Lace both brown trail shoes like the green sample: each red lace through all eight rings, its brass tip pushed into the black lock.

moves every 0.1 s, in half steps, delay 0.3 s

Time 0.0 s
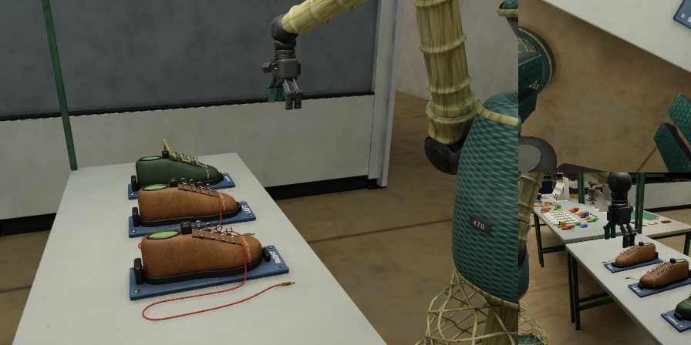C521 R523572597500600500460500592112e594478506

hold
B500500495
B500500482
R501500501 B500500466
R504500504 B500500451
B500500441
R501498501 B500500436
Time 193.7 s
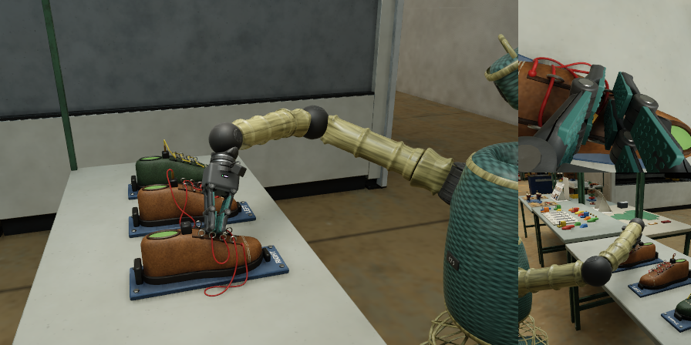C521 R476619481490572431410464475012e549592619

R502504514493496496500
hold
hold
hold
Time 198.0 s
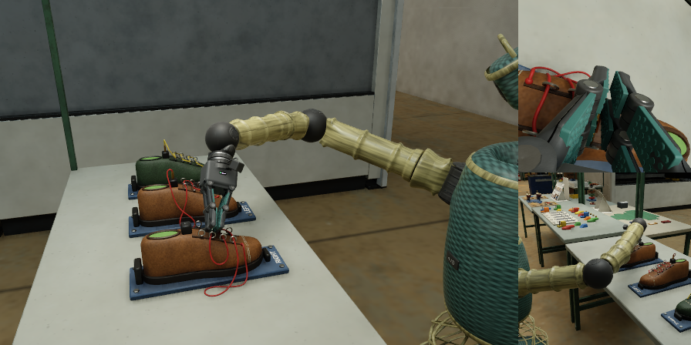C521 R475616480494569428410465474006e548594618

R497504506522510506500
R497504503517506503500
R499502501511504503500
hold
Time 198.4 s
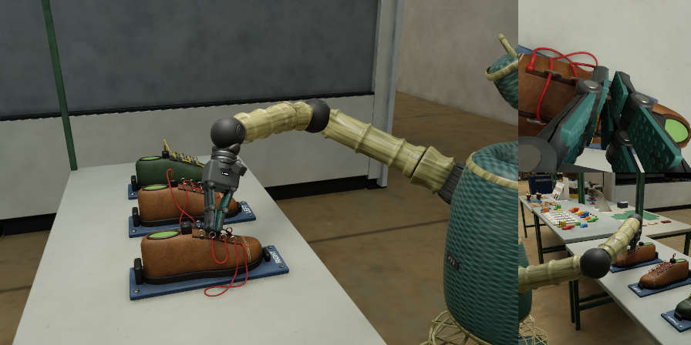C521 R475618481485579441410464474006e549585615

R500500500501500501510
R499500499500500500508
hold
R501500499
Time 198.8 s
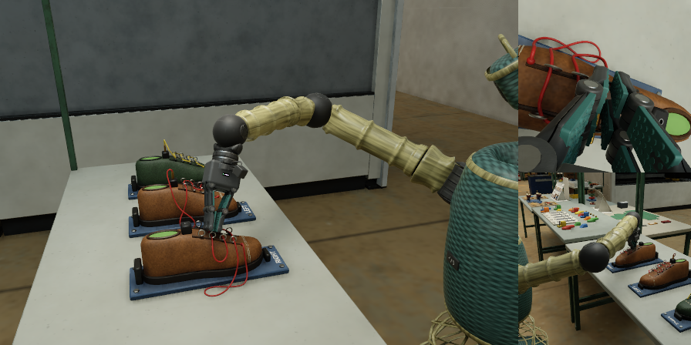C521 R474618482482583447410464474007e550580613

R503498500
R504492502507502502500
R507486502515506505500
R508482500530512508500
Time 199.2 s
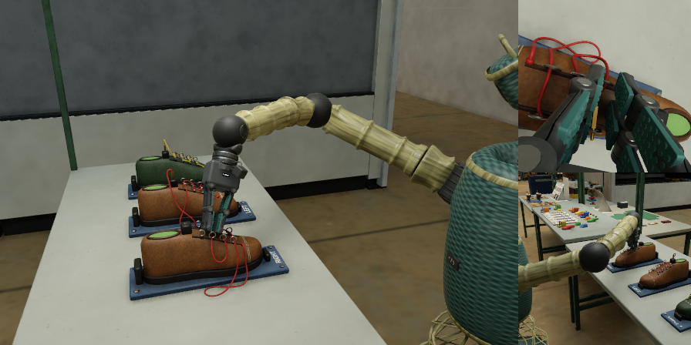C521 R474618482482583447410464474014e550580612

R507484504538514511500
R498490521538514511500e515438455
R489498541531514509508
R483502555522510506500
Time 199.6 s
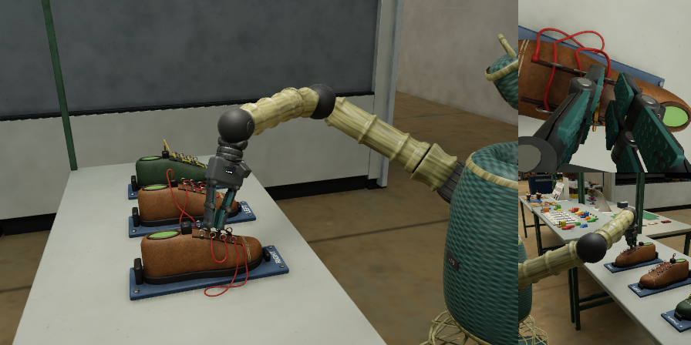C521 R475615482475589462410464474014e552572608

R485498553517506503500
R485502542511504503500e507494507
R485510528508504503500e500502503
R491514511
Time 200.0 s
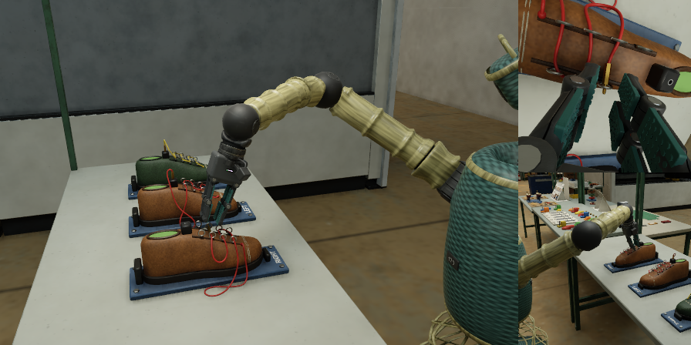C521 R473615492467593483410464474022e555561602

R497508497503500500500
hold
hold
R500500500
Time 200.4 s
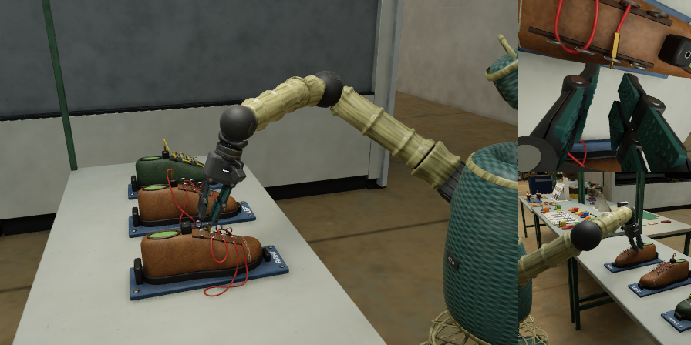C521 R470617497466593489410464474022e556561603

hold
R500502500500500500492
R499510499
R496516496
R497514494
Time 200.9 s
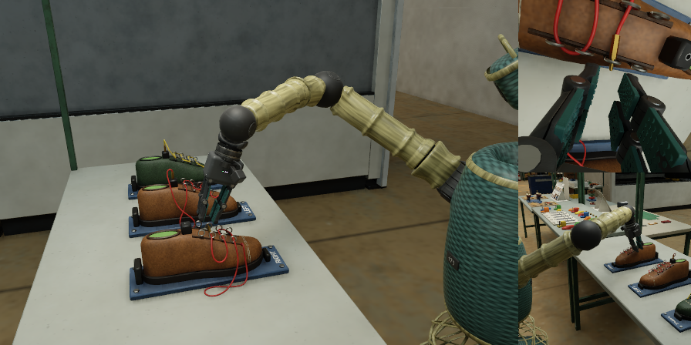C521 R470617496466593489410464474022e556561603

R497510494
R500504497
hold
R500498500500500500486
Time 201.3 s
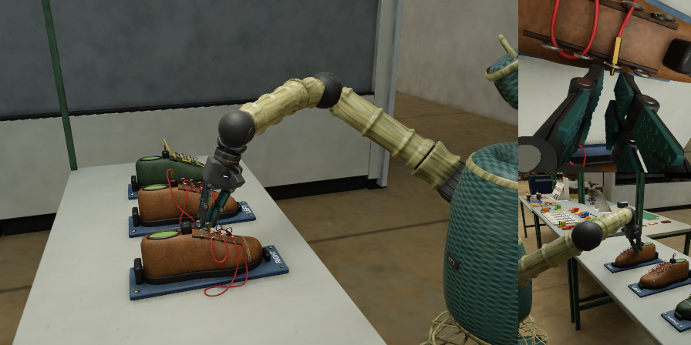C521 R470620496466593489410464474014e555562602

hold
hold
R501500499
hold
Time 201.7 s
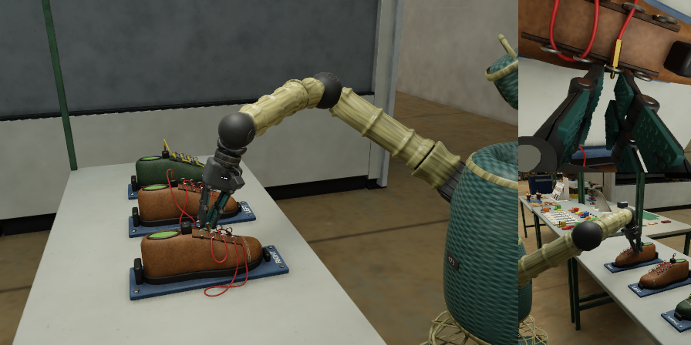C521 R470620495466593489410464474014e555562602

R500500500493498498500
R500500503487496495500
R501500507492496497500
R500498506496498498500
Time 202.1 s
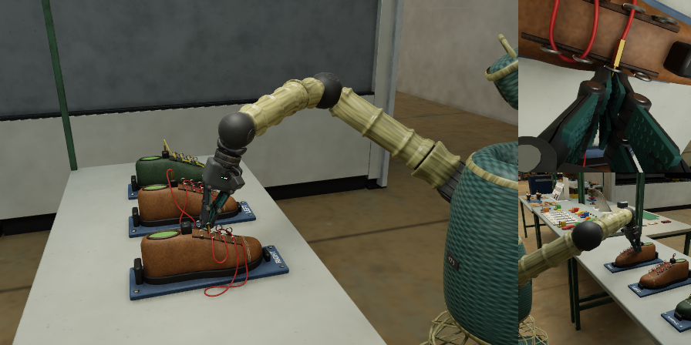C521 R470620495466593489410464474002e555562602

hold
hold
hold
hold
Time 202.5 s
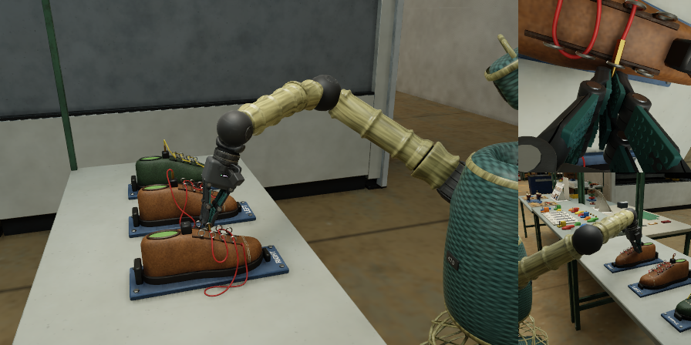C521 R470620496468593482410465474002e555564606

R498498507
R497496517e502506514
R495494530e505508523
R495494541500502500500e511504526
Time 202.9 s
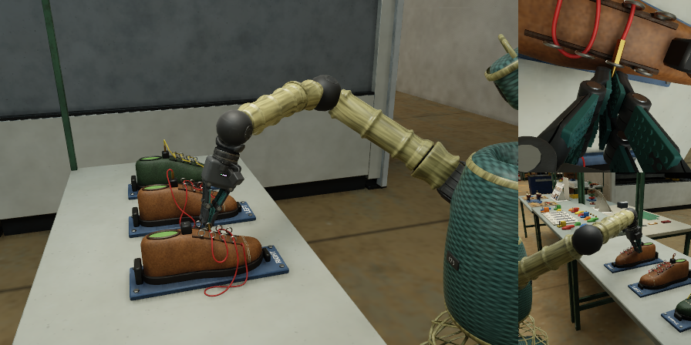C521 R469620496468593482410465474002e555564606

R500494550503514494500e515496522
R513498557506526489500e517488517
R531510562507534487500e522484523
R546522566506538486500e528486532
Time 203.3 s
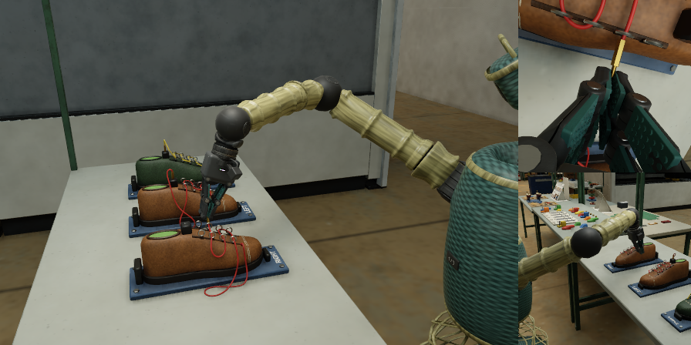C521 R468619502468593482410465475002e556565610

R559532565505538485500e530492538
R565540560503536483500e529496539
R568546551503534483500e526500539
R570550547502536482500e523504536
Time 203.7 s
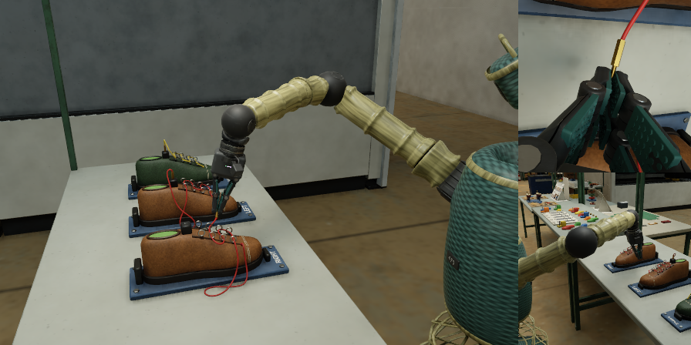C521 R476622518475597494403475500002e561563616

R567556538500538483500e518508530
R560560528499538482500e511512526
R545556512499538482500e498512510
R528546498498534483500
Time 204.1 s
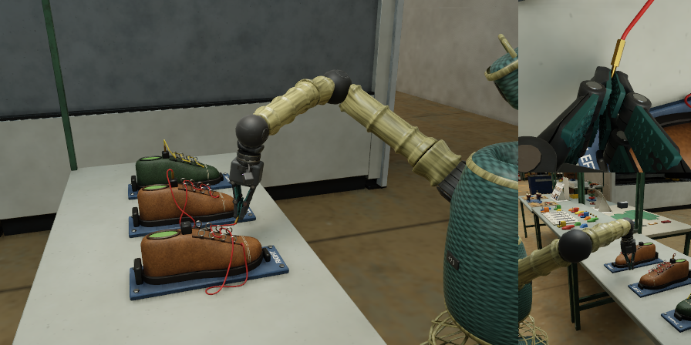C521 R491633529486599500404486526002e568563625

R513534490497526489500
R502520487497518494500
R497508491
R500502497499502499510
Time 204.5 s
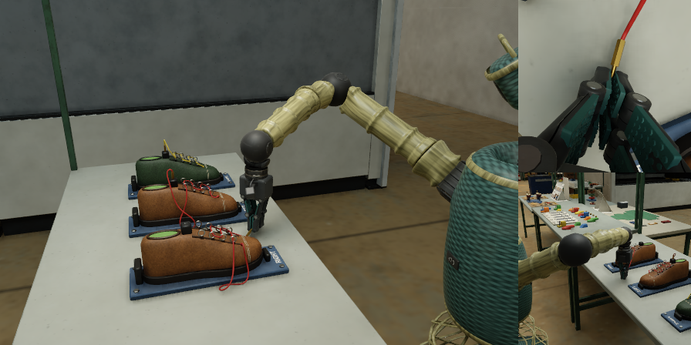C521 R499644532498600501414498551002e568565628

hold
R500500500
hold
R497498497500500500504
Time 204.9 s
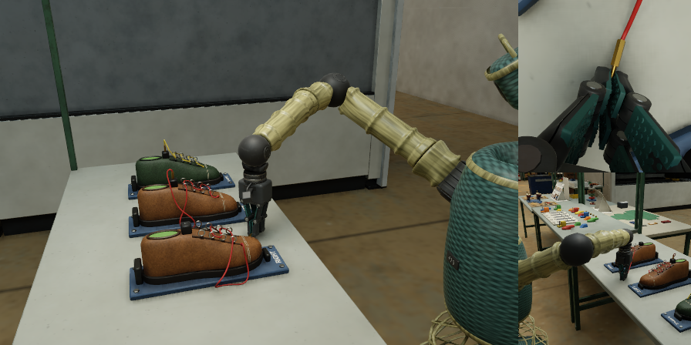C521 R499646530500600500417500556007e567566627

R492488488497500503500
R484480474494500506500
R473482457491500505500
R465490445491500505500e474504467
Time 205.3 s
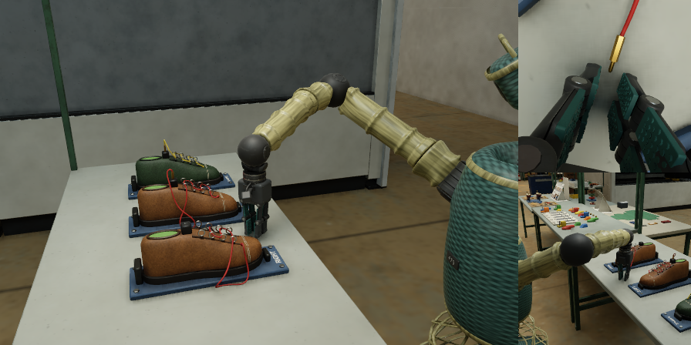C521 R499646530500600499417500556020e567566627

R466498450491500505500e474510472
R474504461493500507500e481508480
R488502478496500504500
hold
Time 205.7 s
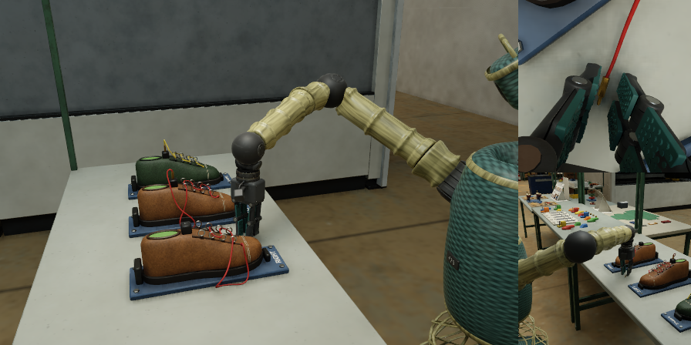C521 R493643522497600494417500556020e563565622

R500498500
hold
hold
hold
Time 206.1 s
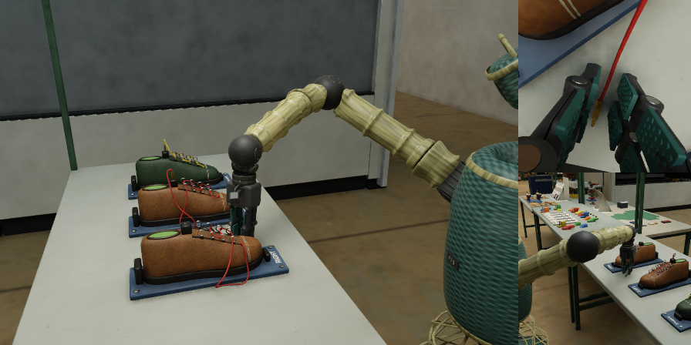C521 R490643516494599491417500556020e561566619

R499506496
R496512493
R496516493
R497514491
R500508494
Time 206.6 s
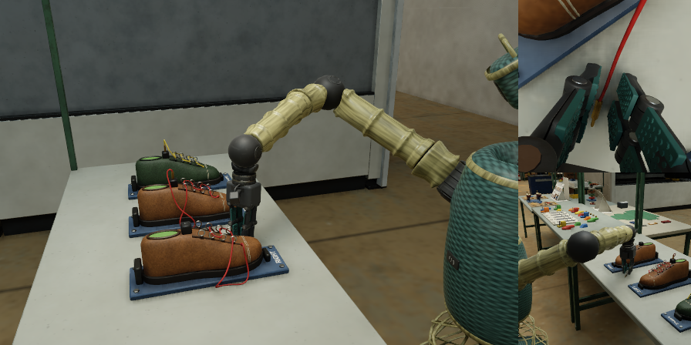C521 R490643516494599491417500556020e560566619

R500504497
R500504500500498500480
hold
hold
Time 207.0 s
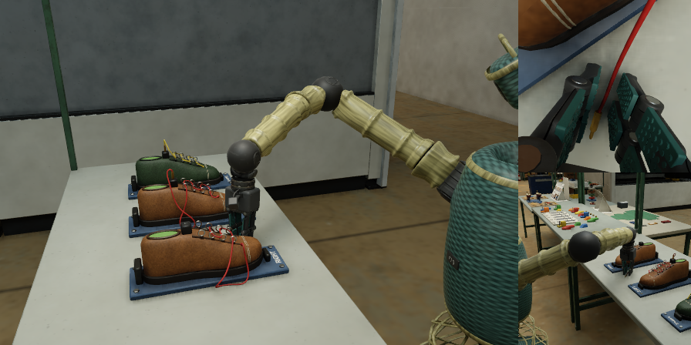C521 R489646515494599491417500556020e559567617

hold
hold
hold
R496484498497510500500
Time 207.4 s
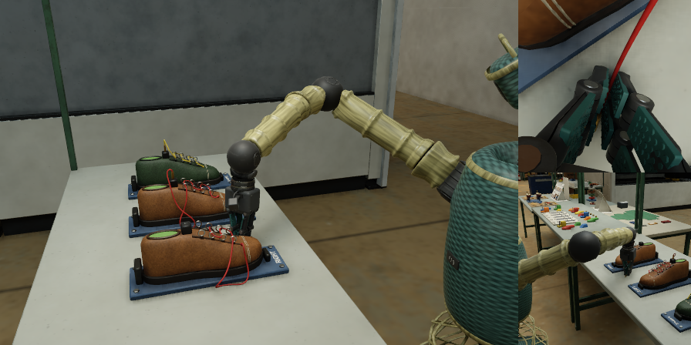C521 R489646515494599491416500555006e559567617

R490464498497522500500e507488499
R482448495497536500500
R472446494496546498500
R465446489494552500500
R459448486496552501500e504470469
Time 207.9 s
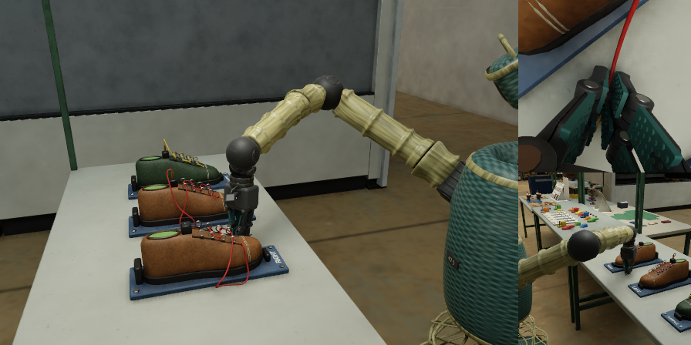C521 R488643515494599490421501562006e560566617

R457450483496552501500e499474465
R455452482494552503500e500472459
R455454479496554504500e500470453
R457460475496554504500
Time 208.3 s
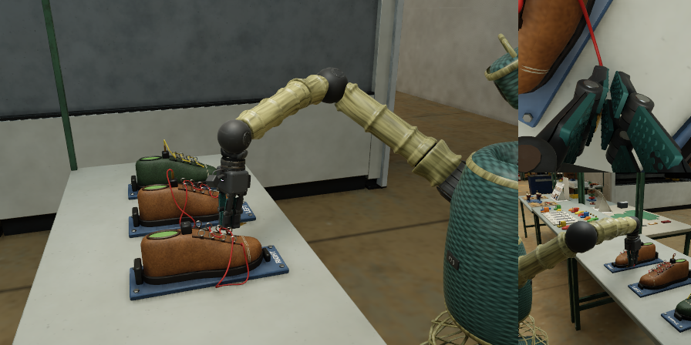C521 R480631513490599490450504586006e561559611

R458466474496552504500
R461470474496554504500
R467476477497556506500e500474445
R474482475497554506500e500478450
